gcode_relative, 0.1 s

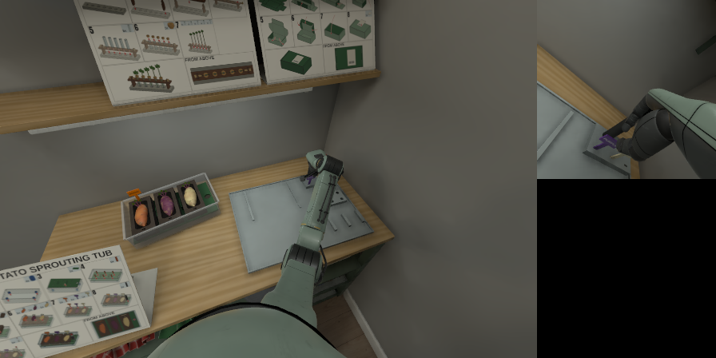R 737 -419 129, 24 -23 -94, 96 -9 27, 5, tips 19 39 149, 21 75 151, 8 52 90, -13 48 79. Base. Camera 108 -23 798, 68 -19 -71, -27 -96 0

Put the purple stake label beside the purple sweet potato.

G91 G1 X-0.4 Y-0.4 Z-2.0 A0.0 B0.0 C0.0 S5.4
